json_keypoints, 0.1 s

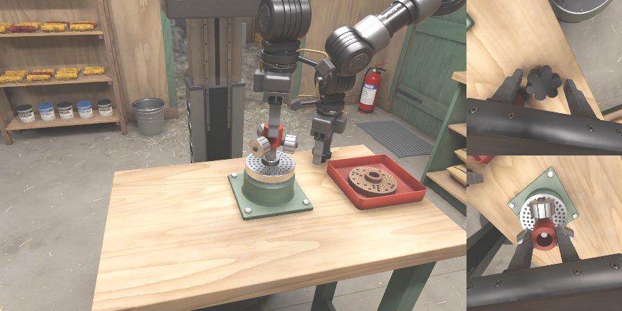R 487 -10 175, 0 0 -100, 90 -43 0, 37. L 384 186 21, 1 1 -100, -67 74 0, 68. Base. Camera 1030 -253 462, -82 24 -52, 27 96 1
{"right": {"points": [487.3, -9.6, 295.1, 461.5, 2.4, 175.1, 512.9, -21.9, 175.1]}, "left": {"points": [383.2, 184.2, 141.5, 354.4, 218.0, 21.7, 413.5, 153.1, 21.3]}, "base": [0.0, 0.0, 0.000]}

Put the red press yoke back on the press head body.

{"right": {"points": [486.1, -9.0, 276.9, 477.4, -4.6, 156.9, 495.5, -13.2, 156.9]}, "left": {"points": [382.0, 184.5, 137.6, 353.4, 218.3, 17.8, 412.5, 153.3, 17.5]}, "base": [-0.1, 0.0, 0.000]}
